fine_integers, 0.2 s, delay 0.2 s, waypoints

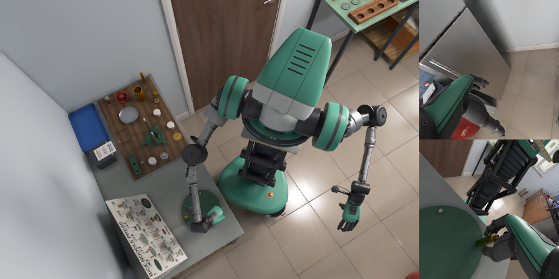R 437 -149 81, 1 0 -100, -90 43 -1, 22, tips 15 29 125, 24 65 126, 6 67 125, -10 41 65, -21 39 59. L 235 441 119, -1 0 -100, -98 -17 1, 96, tips 15 12 123, 21 -106 124, 4 -106 125, -13 -107 122, -28 -104 102. Base. Camera 619 -23 1609, -35 -18 -92, -35 94 -5
43651,-14949,8061,-16756,26506,-98,2169,1482,2928,12470,2403,6499,12565,627,6696,12517,-1003,4054,6495,-2137,3868,5873,23463,44148,11888,23992,-20147,-129,9600,1510,1201,12308,2107,-10570,12422,400,-10624,12529,-1251,-10686,12156,-2812,-10442,10219,0,0,0

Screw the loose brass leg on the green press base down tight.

43526,-15018,8108,-14369,27928,-264,1212,1560,3797,12320,2302,6045,12513,627,6390,12466,-1005,4060,6594,-2091,3926,5867,23489,44031,11869,23953,-20246,-110,9600,1510,1201,12308,2107,-10570,12422,400,-10624,12529,-1251,-10687,12156,-2812,-10442,10219,24,75,11
